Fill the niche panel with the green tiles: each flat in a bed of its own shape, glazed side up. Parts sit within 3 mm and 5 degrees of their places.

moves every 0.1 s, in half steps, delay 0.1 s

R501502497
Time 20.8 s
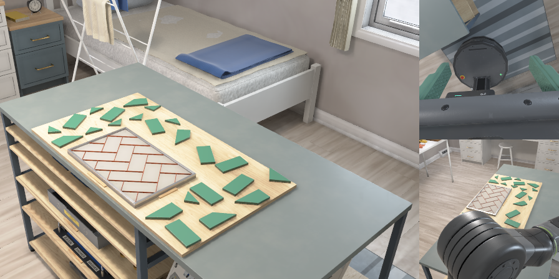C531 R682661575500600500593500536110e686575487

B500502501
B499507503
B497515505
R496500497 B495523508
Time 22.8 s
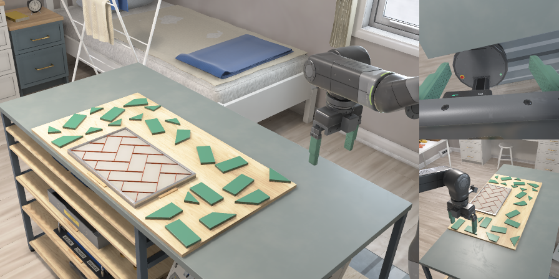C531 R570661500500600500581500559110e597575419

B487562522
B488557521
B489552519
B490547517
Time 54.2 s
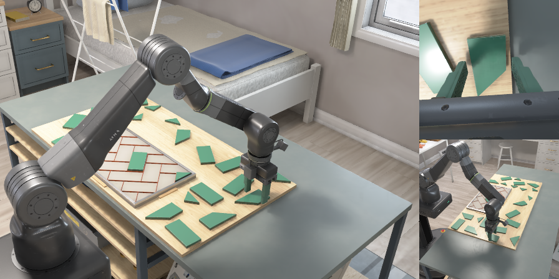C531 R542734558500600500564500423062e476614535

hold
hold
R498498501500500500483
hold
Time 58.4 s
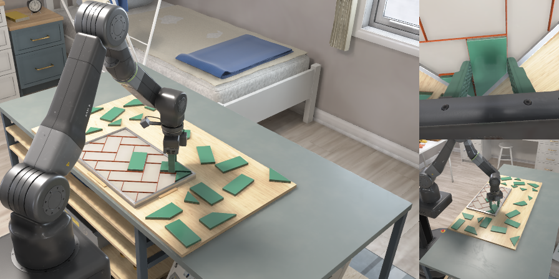C531 R477732592500600500504500600049e438600552

R499500498500500500506
hold
hold
hold
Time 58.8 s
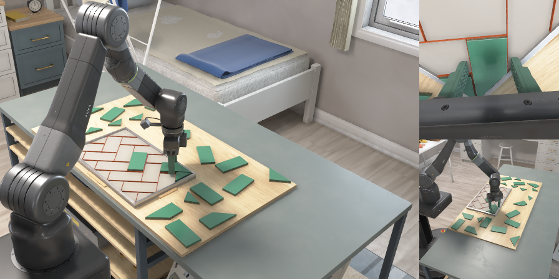C531 R477732592500600500504500600059e438600552

hold
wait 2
R499486498
R501472497502500499506
R512464498502504499500
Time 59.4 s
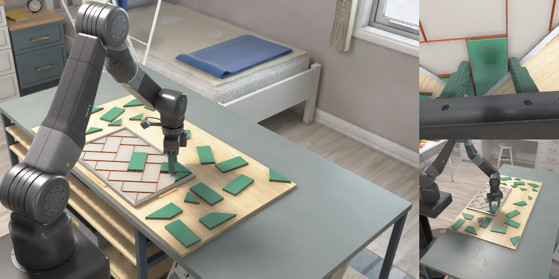C531 R477730592500600500504500600055e437598550

R528468496500508500500
R553476495500514500500
R577484493500522500500
R605492491500530500500
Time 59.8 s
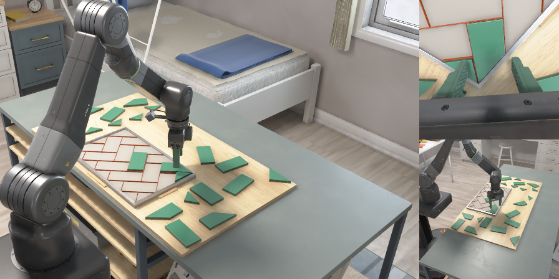C531 R485725592500600500512500599061e441598548

R623496490500536500500
R632500490500538500500
R634500489500538500500
R634498489499538498500
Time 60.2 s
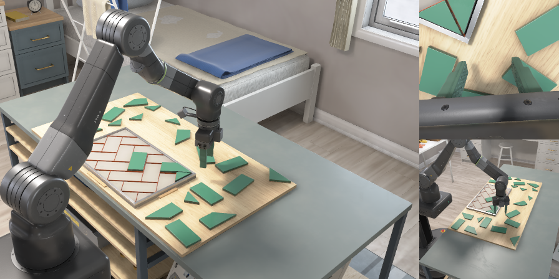C531 R512724590499600500537500593061e457607548

R635498490499538498500
R633500491502538499500
R629504492502538499500
R610510491499532498500
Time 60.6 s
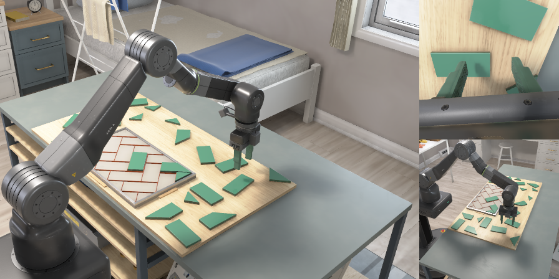C531 R541724588499600500562500579061e473622548

R590514493499526498500
R562514495501518497500
R535510496502512499500
R513504499
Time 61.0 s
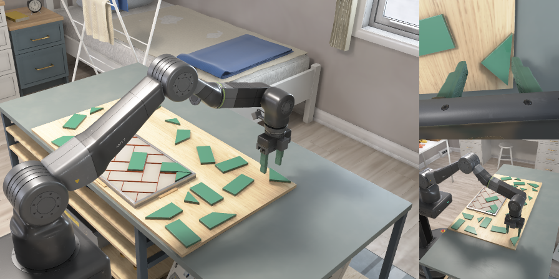C531 R558727587500600500574500567061e481634548

hold
hold
R497498499
hold
hold
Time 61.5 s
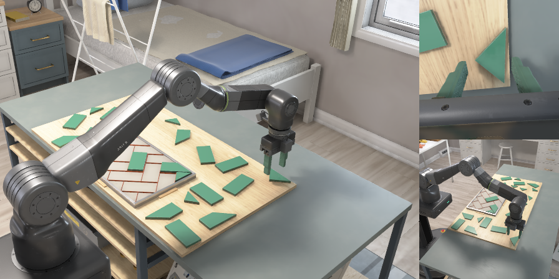C531 R559728587500600500575500566061e482635548

R502514496499504498500
R504530495499508498500
R502532496500508500500
R501524497
R499512498
